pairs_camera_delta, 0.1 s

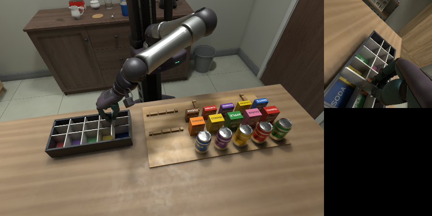R -198 38 695, -1 65 76, -99 12 -11, 0, tips 15 39 125, 24 53 126, 6 53 126, -10 42 56, -22 42 51. Base. Camera 623, -3 -67 -74

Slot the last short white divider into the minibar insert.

position x=+0 y=+2 z=+3 rotation rx=-0.2 ry=-0.1 rz=+0.1 thumb thumb_x=+1 thumb_y=+9 thumb_z=-3 index index_x=-2 index_y=-5 index_z=-2 middle middle_x=+0 middle_y=-5 middle_z=-2 ring ring_x=+0 ring_y=+0 ring_z=+0 little little_x=+1 little_y=-1 little_z=+0
